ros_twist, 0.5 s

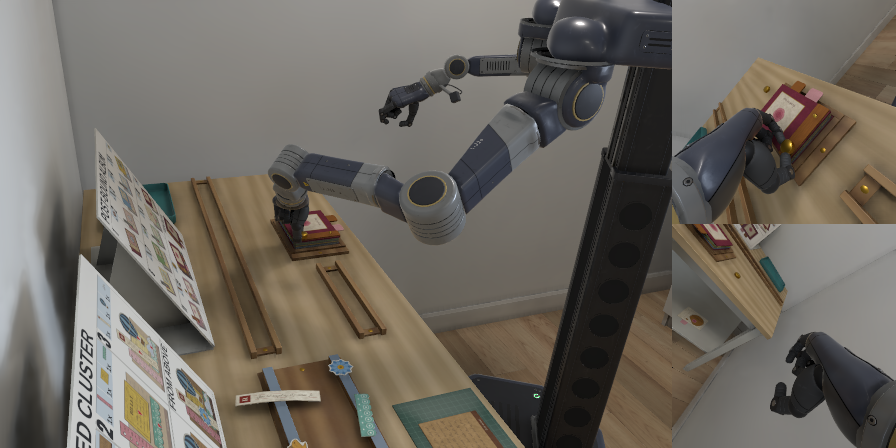R 436 -395 141, 33 -17 -93, 83 53 20, 20, tips 16 23 106, 17 72 107, 6 44 74, -10 40 66, -21 39 59. L 555 147 31, 1 0 -100, -26 97 0, 7, tips 16 -32 107, 19 -62 108, 6 -45 62, -10 -43 56, -22 -42 51. Base. Camera 235 1258 639, 19 -88 -44, -97 -23 4

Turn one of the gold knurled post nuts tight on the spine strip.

right_twist: {linear: {x: 0.001, y: 0.000, z: 0.000}, angular: {x: 0.00, y: 0.00, z: 0.00}}
right_gripper: {position: 0.019}
right_thumb: {thumb_x: 0.000, thumb_y: 0.000, thumb_z: 0.000}
right_index: {index_x: 0.000, index_y: 0.000, index_z: 0.000}
right_middle: {middle_x: 0.000, middle_y: 0.000, middle_z: 0.000}
right_ring: {ring_x: 0.000, ring_y: 0.000, ring_z: 0.000}
right_little: {little_x: 0.000, little_y: 0.000, little_z: 0.000}
left_twist: {linear: {x: 0.004, y: 0.000, z: 0.002}, angular: {x: -0.01, y: 0.00, z: 0.00}}
left_gripper: {position: 0.000}
left_thumb: {thumb_x: 0.002, thumb_y: 0.001, thumb_z: 0.004}
left_index: {index_x: 0.000, index_y: 0.000, index_z: 0.000}
left_middle: {middle_x: 0.000, middle_y: 0.000, middle_z: 0.000}
left_ring: {ring_x: 0.000, ring_y: 0.000, ring_z: 0.000}
left_little: {little_x: 0.000, little_y: 0.000, little_z: 0.000}
cmd_vel: {linear: {x: 0.000, y: 0.000}, angular: {z: 0.000}}
